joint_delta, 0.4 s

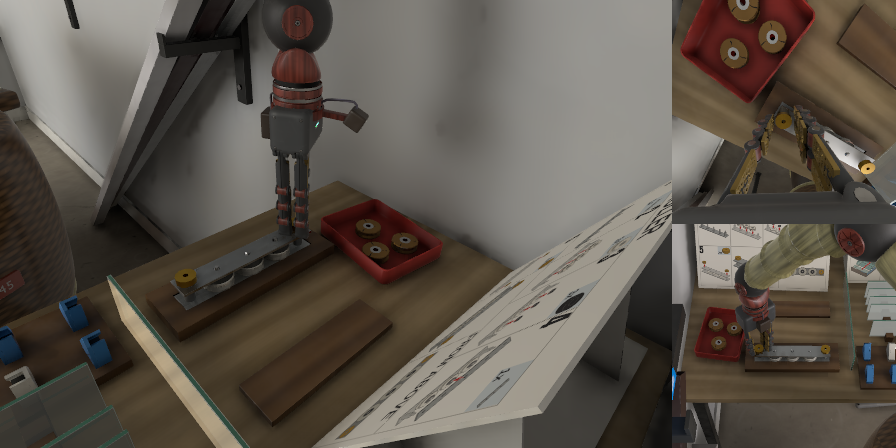R joints -29 21 36 88 0 34 -165, 528 270 68, 0 -1 -100, 23 -97 1, 33. Torso joints 262. Camera 790 -201 418, -32 76 -56, 91 42 5

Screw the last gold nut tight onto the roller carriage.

R500500500500499501490481
